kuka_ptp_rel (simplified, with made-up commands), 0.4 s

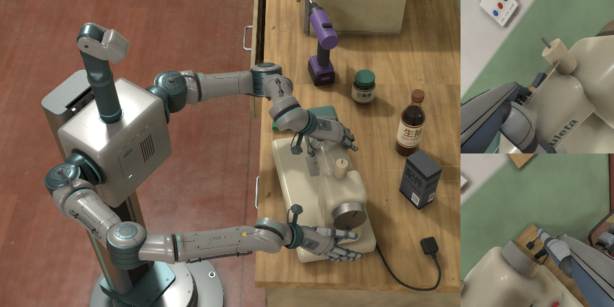R joints 100 17 76 67 113 28 -111, 675 148 203, -10 93 -35, 93 -3 -36, 0, tips 56 104 74, 22 84 123, 4 150 97, -17 141 93, -40 120 81. L joints 77 54 129 105 -30 159 174, 557 313 247, 0 17 -99, -75 -66 -11, 92, tips 12 7 122, 19 -111 116, 3 -90 123, -13 -92 120, -29 -98 101. Torso joints 745. Camera 1132 -754 1721, -42 47 -77, 79 61 -6

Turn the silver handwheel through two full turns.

R: PTP_REL {A1 -0.30, A2 -0.67, A3 0.32, A4 -1.10, A5 0.17, A6 0.43, A7 -0.67}
R: GRIP(0.4)
L: PTP_REL {A1 -0.15, A2 -0.04, A3 0.15, A4 -0.11, A5 0.03, A6 -0.16, A7 0.02}
L: GRIP(77.3)
